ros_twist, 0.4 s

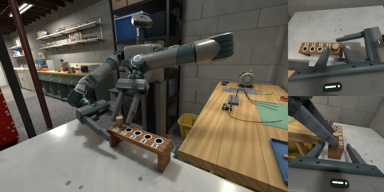R 689 332 66, 0 94 -34, 100 0 0, 92. L 673 337 102, 70 12 -71, 17 -98 0, 55. Camera 975 659 325, -78 -55 -30, -56 82 -5

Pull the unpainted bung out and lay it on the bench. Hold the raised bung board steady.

right_twist: {linear: {x: 0.000, y: 0.009, z: -0.002}, angular: {x: 0.00, y: 0.00, z: 0.00}}
right_gripper: {position: 0.092}
left_twist: {linear: {x: 0.000, y: 0.000, z: 0.000}, angular: {x: 0.00, y: 0.00, z: 0.00}}
left_gripper: {position: 0.055}
